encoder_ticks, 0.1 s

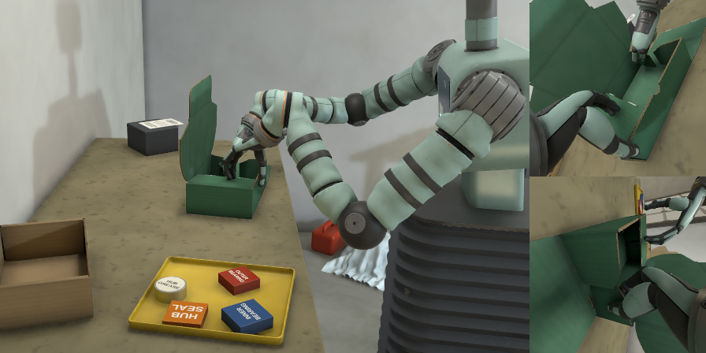R joints 51 39 -37 89 79 -59 -45, 614 -113 43, 60 -2 -80, 3 100 0, 0, tips 12 32 104, 18 42 105, 4 41 103. L joints 44 14 -20 109 58 -118 60, 524 67 83, 2 0 -100, -94 35 -2, 62, tips 12 -2 105, 18 -77 105, 3 -78 105. Torso joints 221. Base. Camera 307 1300 537, 13 -93 -34, -99 -15 4
2629,2494,1632,3055,2951,1374,1532,0,12,32,104,18,42,105,4,41,103,2544,2208,1817,3290,2704,701,2727,62,12,-2,105,18,-77,105,3,-78,105,221,0,0,2048

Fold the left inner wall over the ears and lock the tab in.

2630,2491,1630,3049,2955,1374,1528,0,15,57,92,16,24,96,4,37,101,2570,2217,1832,3257,2782,669,2704,64,12,-1,105,18,-78,105,3,-77,105,220,0,0,2048
